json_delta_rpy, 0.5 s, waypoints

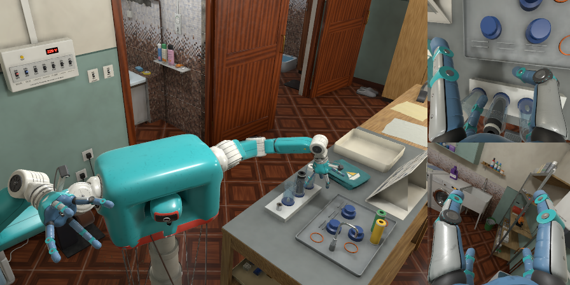R 413 -291 1446, 90 44 -7, 39 -86 -33, 126, tips 0 -73 123, 72 0 123, 0 72 123, -72 0 123. L 87 767 1002, 10 28 -95, 93 -36 0, 59, tips 0 36 123, 90 0 114, 0 -36 123, -90 0 114. Base. Camera 1012 -294 1996, -76 39 -52, 45 89 2

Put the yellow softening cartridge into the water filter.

{"right": {"position": {"x": 0.3, "y": -0.1, "z": 0.2}, "middle": {"middle_x": 0.0, "middle_y": -0.1, "middle_z": 0.0}}, "left": {"position": {"x": 177.4, "y": 50.1, "z": -15.0}, "rotation": {"roll": 17.1, "pitch": -6.3, "yaw": -0.6}, "thumb": {"thumb_x": 0.0, "thumb_y": 0.2, "thumb_z": 0.0}, "index": {"index_x": 5.2, "index_y": 0.0, "index_z": -4.7}, "middle": {"middle_x": 0.0, "middle_y": -0.4, "middle_z": -0.1}, "ring": {"ring_x": -6.1, "ring_y": 0.0, "ring_z": -4.7}}, "base": {"forward": 0.0, "left": 0.1, "turn_left": 0.0}}
